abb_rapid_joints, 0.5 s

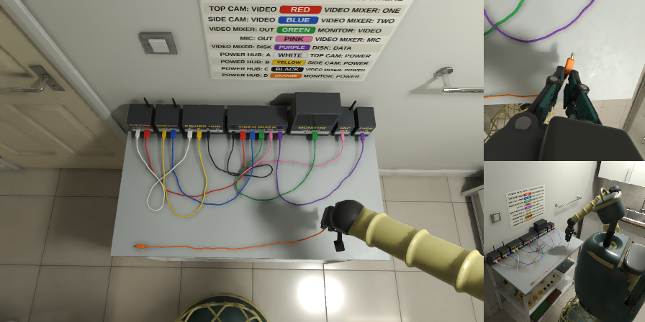R joints 160 52 0 135 -85 -47 75, 517 -396 90, 10 -5 -99, -38 -92 1, 11. Torso joints 611. Base. Camera 371 -115 1119, 33 -1 -94, -4 -100 0
MoveAbsJ [159.5,51.5,0.1,134.6,-85.2,-47.3,74.9], vmax, fine, tool0;
g_MoveTo 10.9;
Set_torso [611.2];
Set_base [0.0,0.0,0.0];

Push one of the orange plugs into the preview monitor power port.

MoveAbsJ [146.7,49.2,13.0,121.6,-77.3,-47.4,49.0], vmax, fine, tool0;
g_MoveTo 0.0;
